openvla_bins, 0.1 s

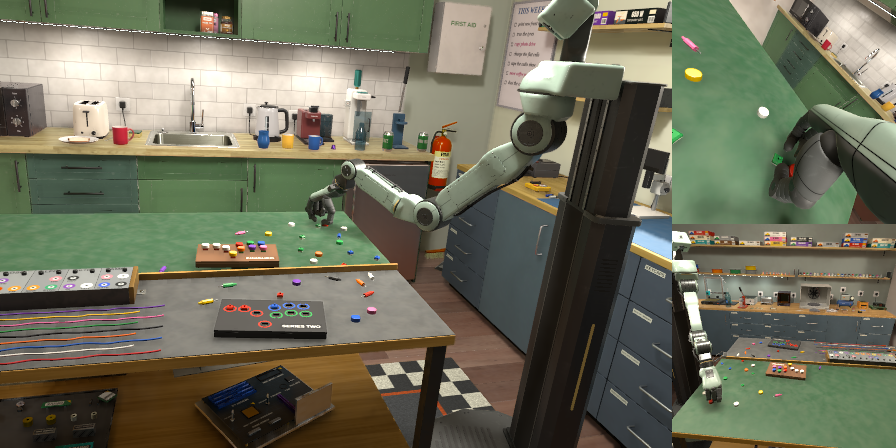R -61 -3 1953, -8 95 31, -74 -26 61, 12, tips 22 34 129, 24 78 131, 8 53 90, -13 49 80. Base. Camera 630, 7 -95 -31

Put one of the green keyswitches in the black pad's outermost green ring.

127 132 129 128 127 128 27 128 128 128 128 127 128 128 128 128 128 128 128 128 128 128
